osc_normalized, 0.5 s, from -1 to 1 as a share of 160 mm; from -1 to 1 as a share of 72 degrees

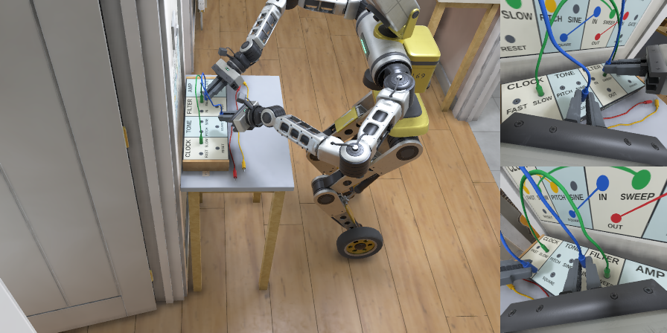R 632 50 110, 71 50 -50, 58 -82 -1, 9. L 581 156 109, 70 -51 -50, -58 -81 1, 10. Base. Camera 636 1367 1293, -8 -64 -76, -100 6 6

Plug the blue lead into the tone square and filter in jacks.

[0.077, 0.055, -0.128, 0.003, -0.004, -0.003, 1.00, 0.072, -0.047, -0.126, 0.000, 0.000, 0.000, 1.00, 0.000, 0.000, 0.000]
